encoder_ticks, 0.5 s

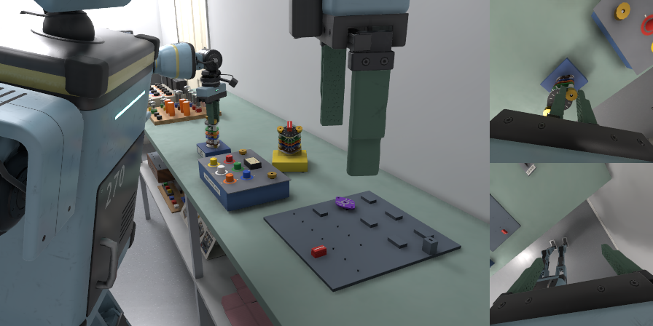R joints -2 139 35 99 137 -91 32, 398 -313 440, 0 0 -100, 0 -100 0, 110. L joints 106 111 -95 76 -89 86 -67, 175 770 147, 1 -1 -100, -54 -84 0, 20. Torso joints 488. Base. Camera 325 -639 547, -3 93 -37, 100 2 -4
2024,3629,2443,3177,3609,1018,2412,110,3255,3309,965,2917,1033,3029,1288,20,488,0,0,2048

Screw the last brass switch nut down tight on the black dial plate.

2022,3629,2444,3177,3609,1019,2412,110,3264,3309,956,2915,1032,3029,575,11,489,0,0,2048
